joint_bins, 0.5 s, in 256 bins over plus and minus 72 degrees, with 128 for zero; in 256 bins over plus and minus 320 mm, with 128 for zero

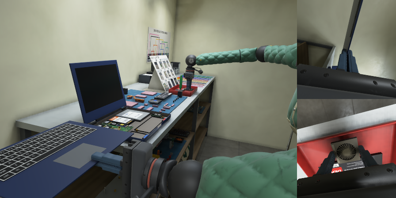R joints 92 77 -101 88 -89 81 11, 726 -704 42, 0 0 -100, -1 100 0, 63. L joints 62 97 -94 121 -58 -40 50, 654 612 89, 100 0 0, 0 0 100, 3. Torso joints 603. Base. Camera 392 999 343, 35 -91 -23, -93 -37 6

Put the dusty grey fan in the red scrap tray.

129 127 124 127 129 124 128 180 128 128 128 128 128 128 128 0 128 128 128 128
